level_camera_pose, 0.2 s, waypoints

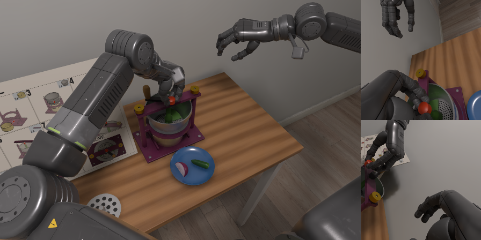R 153 405 630, -43 87 26, -89 -45 5, 35, tips 15 22 125, 24 71 126, 6 71 125, -10 40 66, -22 39 59. L -14 453 483, 1 100 0, -60 0 -80, 13, tips 15 -31 124, 25 -59 125, 6 -59 125, -10 -43 56, -22 -42 51. Base. Camera 666, 2 75 67, 100 -2 0
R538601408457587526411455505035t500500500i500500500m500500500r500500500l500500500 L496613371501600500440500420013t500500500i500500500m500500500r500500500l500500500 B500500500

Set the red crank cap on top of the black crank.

R538601407457587526411455505035 L495610377500600500446500416000t503484495i497511496m500505498
